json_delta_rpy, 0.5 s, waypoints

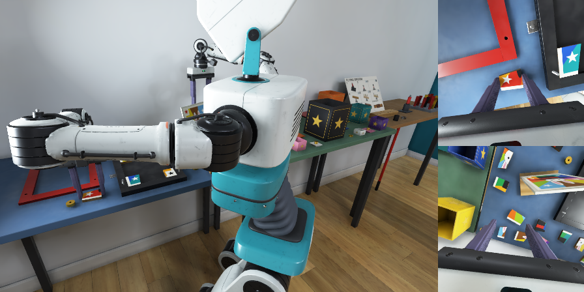R 450 -400 1029, 0 0 -100, 43 90 0, 74. L 530 205 838, 0 0 -100, -66 -75 0, 56. Base. Camera -131 618 1323, 38 -82 -42, -90 -43 3

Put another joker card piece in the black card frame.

{"right": {"position": {"x": 0.1, "y": 0.0, "z": -0.1}}, "left": {"position": {"x": -0.6, "y": -3.3, "z": 26.9}, "rotation": {"roll": 0.0, "pitch": 0.0, "yaw": 1.3}, "grip": 0.39}}
